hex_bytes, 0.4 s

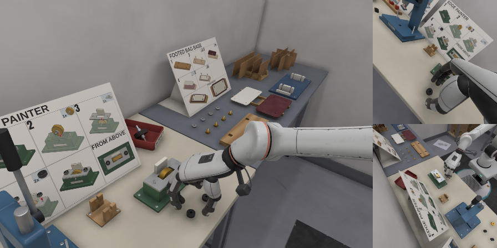R 68 599 511, 0 100 0, -94 0 34, 55, tips 21 28 177, 33 105 178, 9 104 178, -14 57 94, -30 55 85. Camera 643, 4 54 84, 100 -8 0

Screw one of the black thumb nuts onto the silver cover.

80B80187E7FC80B800A748018448008007DA80D8007CA7FF800800800800800800
